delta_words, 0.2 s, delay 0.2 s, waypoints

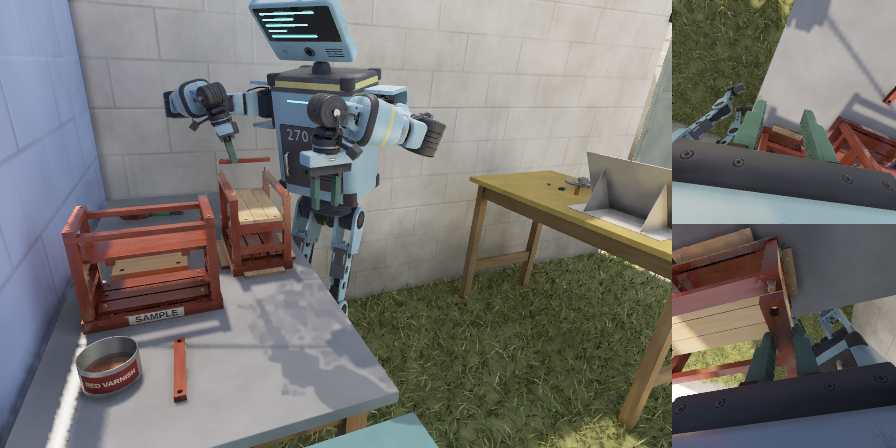R -333 298 1300, 24 97 9, -37 1 93, 21. L -14 296 873, 1 100 0, -83 1 -55, 42. Base. Camera 1402, 1 37 93, 100 -4 0

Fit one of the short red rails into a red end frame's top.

R left 1 down 2 near 1 tipaway 0 close 21 L right 0 B500500500
